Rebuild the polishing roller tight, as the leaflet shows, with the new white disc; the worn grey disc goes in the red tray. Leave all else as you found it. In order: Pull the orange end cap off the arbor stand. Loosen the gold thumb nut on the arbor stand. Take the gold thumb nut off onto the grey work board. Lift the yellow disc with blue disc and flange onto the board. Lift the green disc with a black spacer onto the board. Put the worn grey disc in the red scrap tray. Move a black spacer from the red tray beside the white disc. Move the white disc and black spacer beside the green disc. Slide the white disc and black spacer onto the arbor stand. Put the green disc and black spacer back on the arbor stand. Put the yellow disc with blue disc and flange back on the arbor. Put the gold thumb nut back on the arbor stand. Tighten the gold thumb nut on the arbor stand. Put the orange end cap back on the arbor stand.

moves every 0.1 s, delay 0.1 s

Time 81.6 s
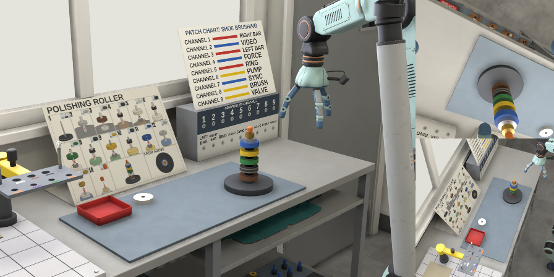C517 R576609650499600500424500435142t500418647i571541647m429541647e614526574

hold
B500501500
B501504500
B501509500
B501513500
B502517500
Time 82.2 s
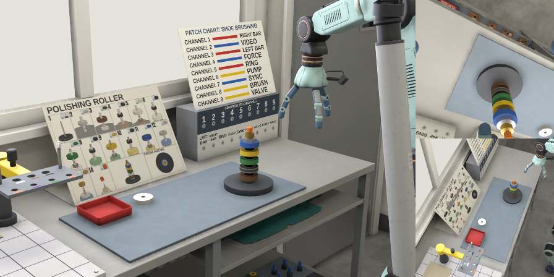C517 R574610649499600500424500435142t500418647i571541647m429541647e613526573

B503521500
B503525500
B503528500
B504531501
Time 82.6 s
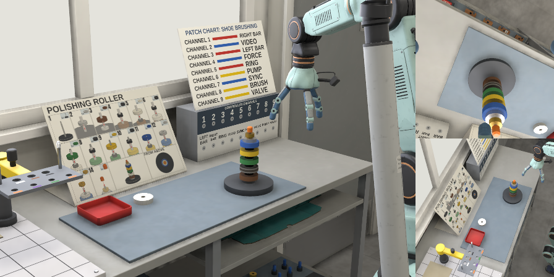C517 R568610645499600500424500435142t500418647i571541647m429541647e605526568

B504533501
B504535500
B504536500
B504537500
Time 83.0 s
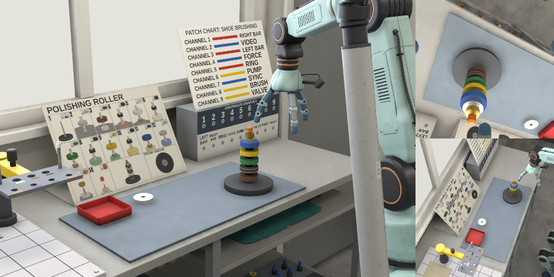C517 R556610637499600500424500435142t500418647i571541647m429541647e593526560

B505538500
B505537500
B505537501
B504536501
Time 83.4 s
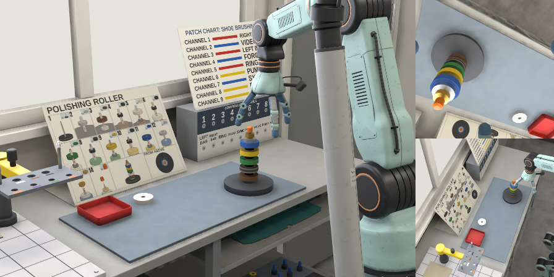C517 R542609628499600500424500435142t500418647i571541647m429541647e580526551

B504535500
B504533500
B503530500
B503527500
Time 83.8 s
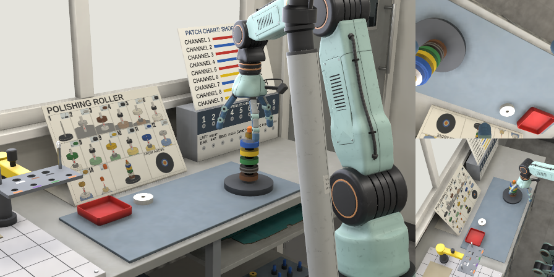C517 R529609619499600500424500435142t500418647i571541647m429541647e567526543

B503523500
B503520500
B502516500
B501512500
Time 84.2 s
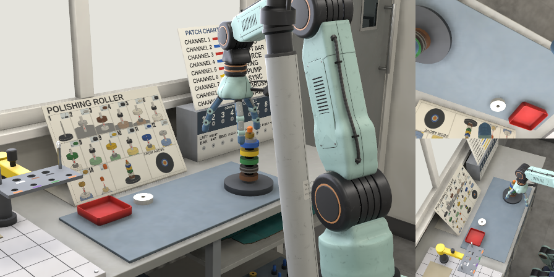C517 R519609613499600500424500435142t500418647i571541647m429541647e558526537

B501508500
hold
hold
hold
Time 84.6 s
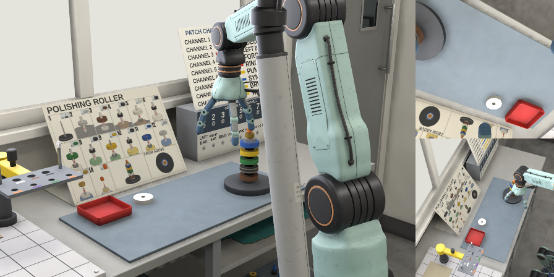C517 R515609610500600501424500435142t500418647i571541647m429541647e555526535

hold
hold
hold
hold
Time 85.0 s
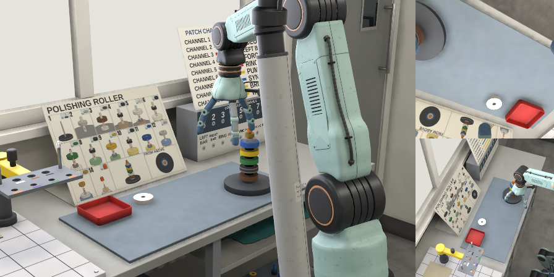C517 R516609611499600500424500435142t500418647i571541647m429541647e555526535

R504499511500510500500t500509500i492495500m508495500
R508497522500520500500t500512500i490494500m510494500
R511496528500529500500t500511500i490495500m510495500
R511496529500535499500t500508499i491495499m509495499
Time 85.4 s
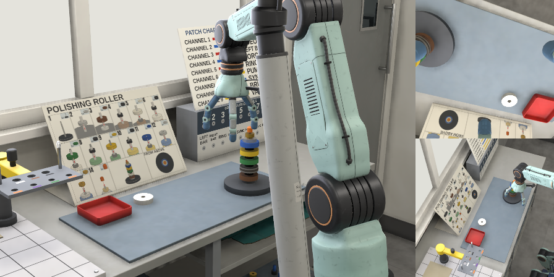C517 R517609615499600500415500447132t500426647i564537647m436537647e554527538

R510496527500537499500t500506500i491495500m509495500
R510496526501537500500t500505500i491494500m509494500
R509496524501537500500t500506500i490494500m510494500
R509496523500537500500t500507500i490494500m510494500
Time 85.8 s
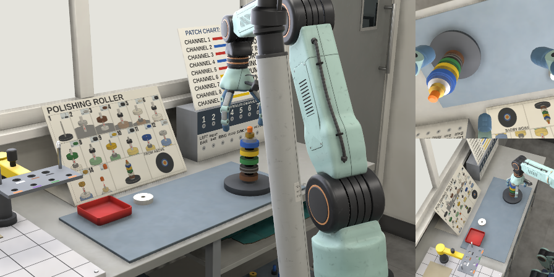C517 R522607629500600500400500505107t500435647i552530647m448530647e552530546

R509496523500537500500t500508500i490495500m510495500
R509496523501537499500t500508500i490494500m510494500
R509496523501537499500t500508500i490494500m510494500
R509497524500536500500t500508500i490494500m510494500
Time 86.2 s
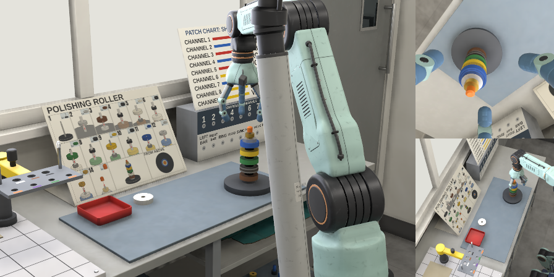C517 R526605638500600500415500552086t500444647i542524647m458524647e551534554

R510497528500537500500t500509500i495498500m505498500
R511498529500535500500t500511500i496498500m504498500
R510501525501528500500t500512500
R508504519501520500500t500507499i489493497m511493497
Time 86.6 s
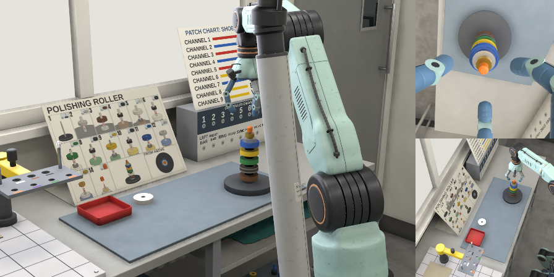C517 R530604651500600499459501591064t500457647i533520647m467519647e551541565

R504503511501510500500t500504500i499499500m501499500
R501501504500503500500
R500500500
hold
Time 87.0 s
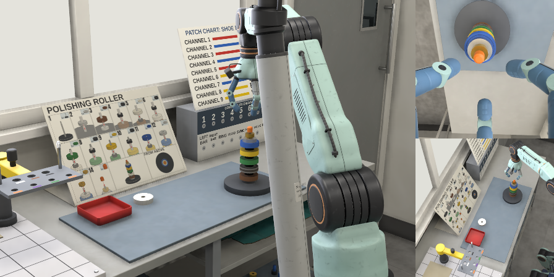C517 R532605655500600500472500596056t500462647i530518647m470517647e552545570

R500501499t500505500i495497500m505497500
R500508497i495497500m505497500
R500517494501500500500t500505500
R500522494t500505500i495497500m505497500
R500524496t500505500i495497500m505497500
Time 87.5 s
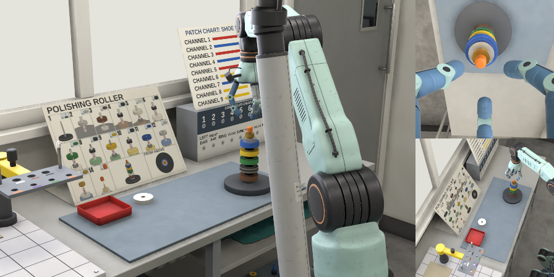C517 R532609653500600500472500596047t500467647i527516647m473516647e552543568

R500522498t500505500i495497500m505497500
R500517499t500505500i495497500m505497500
R500509500t500505500i495497500m505497500
Rt500505500i495497500m505497500
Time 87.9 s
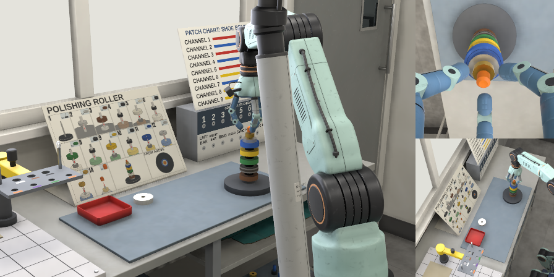C517 R532618652500600500472500596035t500473647i522512647m478512647e551543568

Rt500505500i495497500m505497500
Rt500505500i495497500m505497500
Rt500505500i495497500m505497500
Rt500505500i495497500m505497500
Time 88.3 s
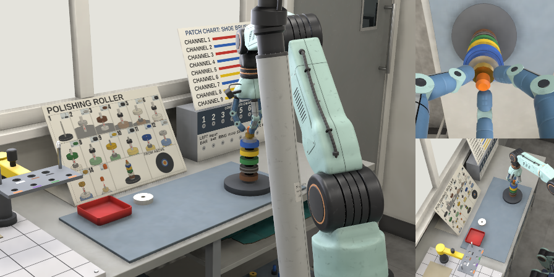C517 R532619652500600500472500596022t500479647i516509647m484509647e551543568

Rt500505500i495497500m505497500
Rt500505500i495497500m501499500
Rt500501500i494497500m501500499
Rt500505497i493496496m508495495
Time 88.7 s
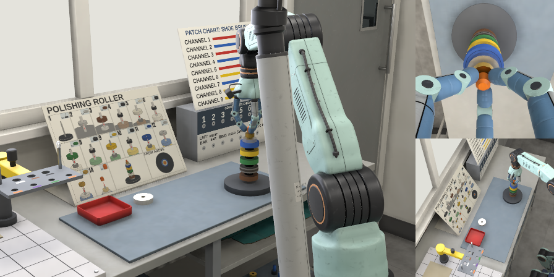C517 R532618652500600501472500596013t500484647i511507648m487507648e551543568

Rt500511494i486492490m517490490
Rt500515492i483490487m521488487
Rt500514493m519489488
hold
Ri484491490m518489489
hold
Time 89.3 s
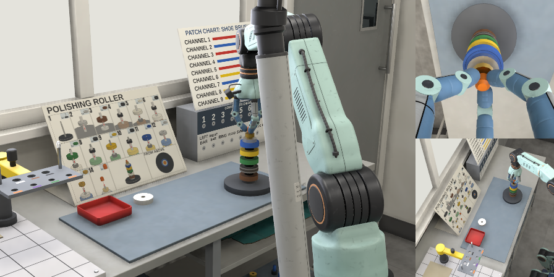C517 R532619652500600500472500596010t500485646i509506646m488507647e551543568

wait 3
R501498499
Ri485489490
Rt500514493i484488489m519488488
Rt500516491i481487486m521486485
Rt500518490i479486484m523485484
R500497499t500519490i478485483m524484483
R500495499
R500493499
R501494500t500516491i482488487m521486486
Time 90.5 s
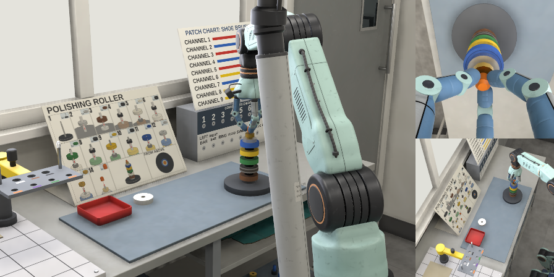C517 R532618652500600500472500596009t500486646i509506646m489507647e551543567

R501496500t500514492i485489489m518487488
R500496500t500514493i486490490m516487489
R500493500i485491490
R500486500
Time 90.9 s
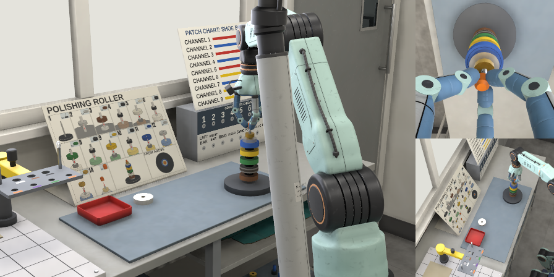C517 R532616652500600501472499596009t500485646i509505646m489507647e552543567

R499486495500502500500
R498492487500504500500
R496503478500509500500
R494516470499515500500
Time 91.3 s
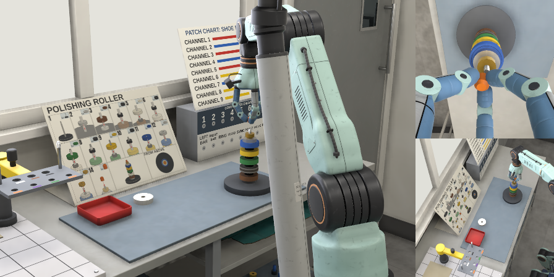C517 R532611650500600501475499597009t500485647i509505646m489506647e552541564

R494527466499520500500
R494534468500525500500t500517491i483490489m518486487
R494539470500528500500t500519490i481489487m520485485
R495541472500530500500t500520488i479487485m522483483
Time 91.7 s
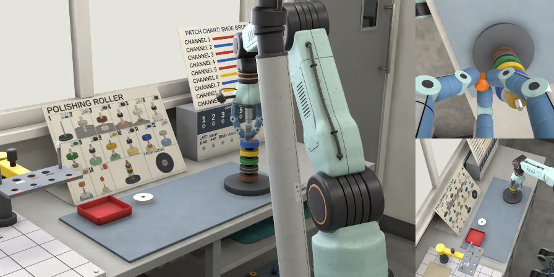C517 R530621636500600500504500600009t500485647i509505646m489506647e552535555

R496542475500529500500
R496543477500529500500
R496544479500527500500t500520489
R496544481500524500500
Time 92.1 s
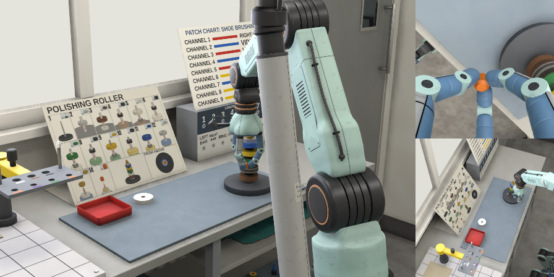C517 R528640625500600500547500589009t500485646i509505646m489506647e550534553

R497539485500518500500
R498530490500511500500
R499522495500506500500
R500516498t499517491i483489488m519484486
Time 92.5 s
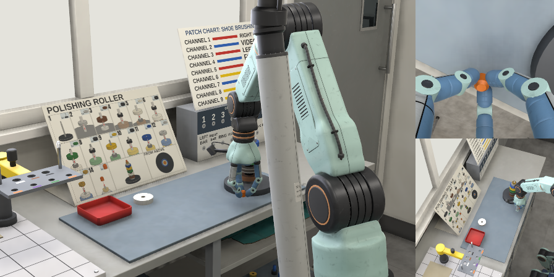C517 R526657618501600500569500572009t500485646i509505646m489506647e548537556

R500511499t499514493i487491492m515486490
hold
Rt499515492m515486489
hold
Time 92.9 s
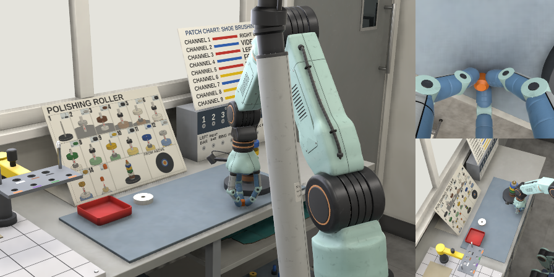C517 R526662618501600500571500571010t500485646i509505646m488506647e547538559

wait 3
R500501501
hold
hold
Rt499516492i488491492m516487489
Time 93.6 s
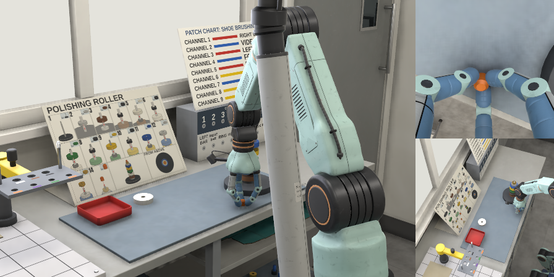C517 R526662618500600500571500571010t500484646i509505646m488505647e547538559

Rt499516492
Rt499512494i491493494m513490492
Rt500504498i497498498m504496498
Rt500499500i501501500m499500500
Rt500497500i502502500m497502500
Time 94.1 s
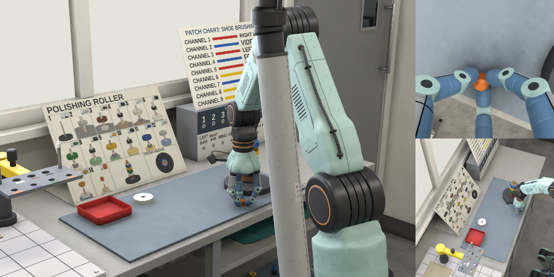C517 R526662618500600500571500571010t500484647i509505646m488505647e547538559

Rt500496500i504503500m495503500
Rt500483499i518511499m484510499
Rt500474499i521513500m476515498
Rt500474498i518510500m483511499
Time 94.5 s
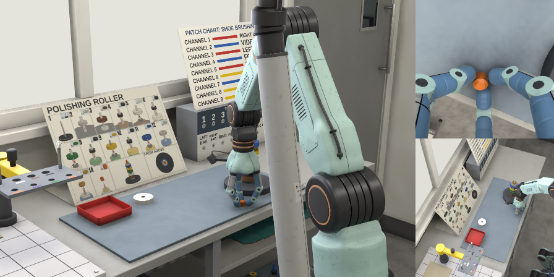C517 R526662618500600500571500571023t500477647i515508646m483508647e547538559

Rt500493500m492505500
Rt500504501m500501501
Rt500508501
hold
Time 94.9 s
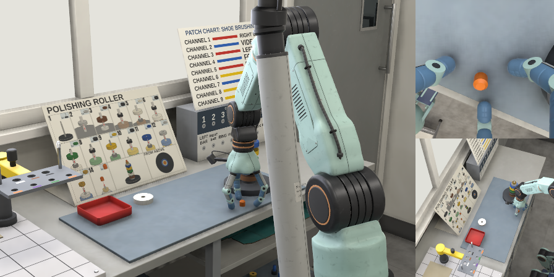C517 R526662618500600500571500571061t500459646i532518646m467519646e547538559

Ri500501501
hold
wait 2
R500498500
R500489500
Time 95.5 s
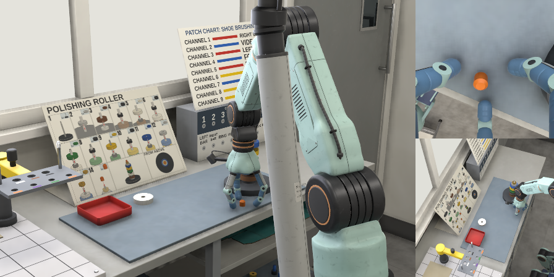C517 R526662618500600500571500571058t500463646i532518647m468519647e547538559

R500476500500502500500
R501461502500514500500
R501452504500527500500
R501452507500535500500
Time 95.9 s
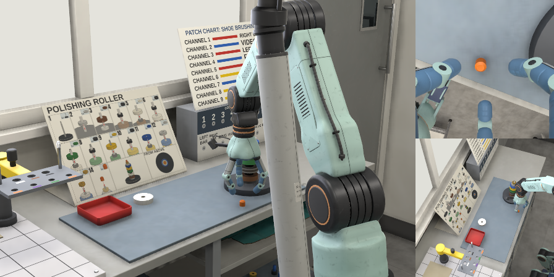C517 R526649619500600500580500560058t500463646i532519647m468519647e549535554

R502456511500539500500
R503461515500540500500
R503465519500540499500
R504468522500540499500
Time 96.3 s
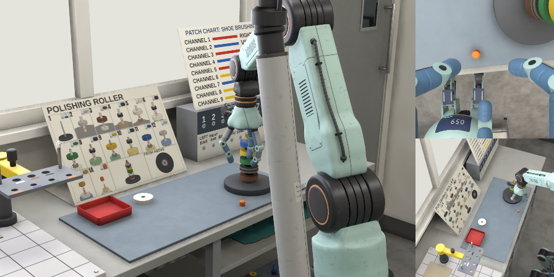C517 R527630624500600500600500506058t500463646i532519647m468519647e552531548

R504472526500539500500
R505474530500540500500
R506476534500540500500
R507478538500538500500
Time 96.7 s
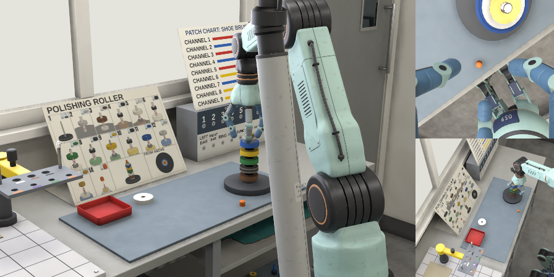C517 R529618636500600500586500448058t500463646i532519647m468519647e552533553

R507481540500534499500
R505488533501525499500
R504496523501516500500
R502500511500507500500
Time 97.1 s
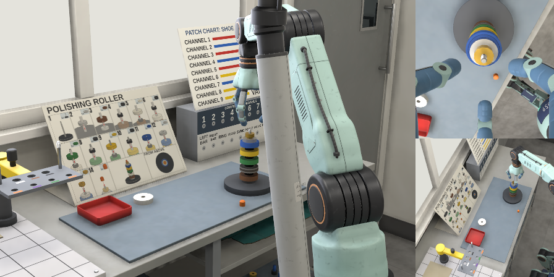C517 R532611650500600500555500417058t500463646i532519647m468519647e552541565

R500501504500502500500
hold
R500500500
R501502500t500506500i494496500m505497500
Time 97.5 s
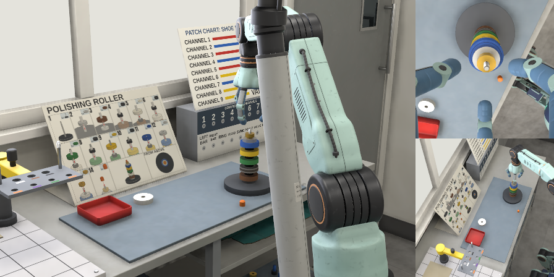C517 R532611652500600500552500414058t500463646i532519647m468519647e552543568

R501512500t500512500i489493500m510494500
R502523499t500512500i489493500m510494500
R502526499t500512500i489494500m511494500
R501522500t500505500i494497499m505497500
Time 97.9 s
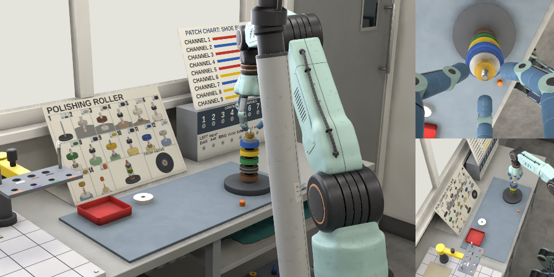C517 R533618652500600500552500414036t500474647i522513647m477514647e551543568

R500513500t500505500i496498499m505497500
Rt500502499i496497498m503498498
Rt500507497i490494495m509494495
R500500500t500513494i483490491m516491491
Rt500514494i483490491m516490492
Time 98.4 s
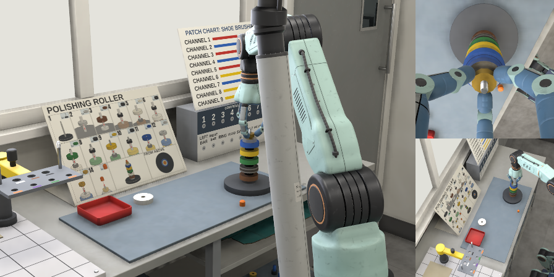C517 R533622652500600500552500414023t500480646i516509646m482510646e551544568

Rm516491492
hold
Rt500513494i483490491m517490491
Ri483490490
Ri482489490
R500500500500499500500t500514493i482489489m518490490
R500500500500496500500
R500500500500492500500
R499500500500487500500
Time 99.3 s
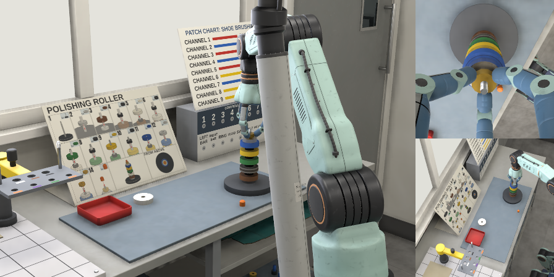C517 R533622652500600500554500416021t500481646i515509646m483510646e551544568

R499500500500483500500
R500500500500477500500
R500500500500471500500
R500500500500464500500
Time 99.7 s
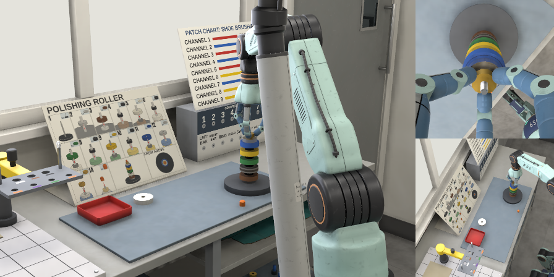C517 R533622652500600500574500432021t500481646i515509646m483510646e551544568

R500499500500458500500
R500499499500451500500
R500500499499445500500
R500500500499442500500
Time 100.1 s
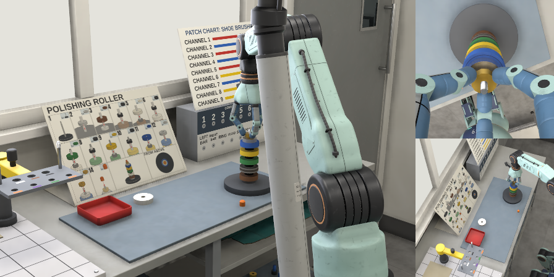C517 R533622652500600501599500489021t500481646i515509646m483509646e551543568

R500499500499441501500
R500499499500441501500
R501500499500442500500
R501500500500441500500
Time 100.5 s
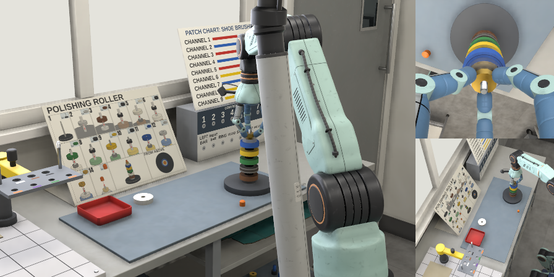C517 R533622652500600500572500569021t500481646i515509646m483510645e551543568

R501499500499442500500
R501499500499441500500
R501500500500441500500
R501500500500441500500
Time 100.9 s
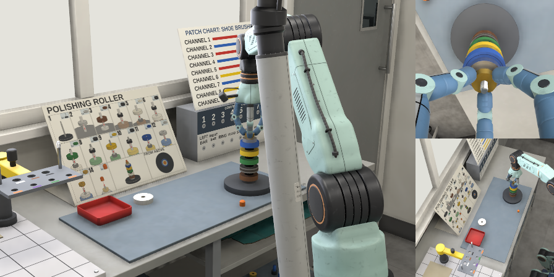C517 R532622652500600500504500600021t500481646i516509646m483510645e551544568

R501499500500441500500
R501499500499442500500
R501500501500441500500
R501500501500441500500
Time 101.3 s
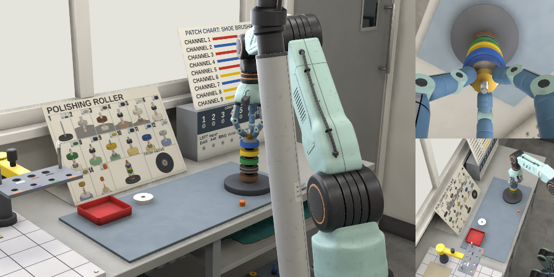C517 R532622652500600500425500567021t500481646i515509646m483510645e551543568

R501499501500441500500
R501499501500441500500
R501499501500441500500
R500500501500442500500
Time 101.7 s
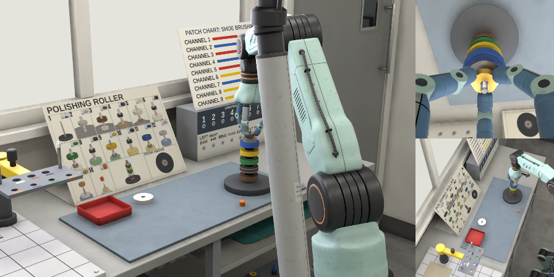C517 R533622652500600500401500484021t500481646i516509646m484510645e551543568

R500500501500442500500i481488489m517490491
R500499501500441500500
R500499501500446500500
R500500501500466500500
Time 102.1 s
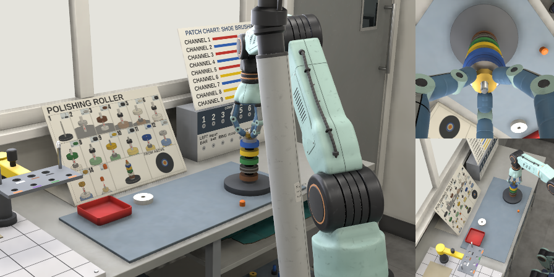C517 R533622652500600500449500414021t500481646i515509646m483510646e551544568

hold
hold
hold
R500500500500502500500t500507497i490494495m509495496
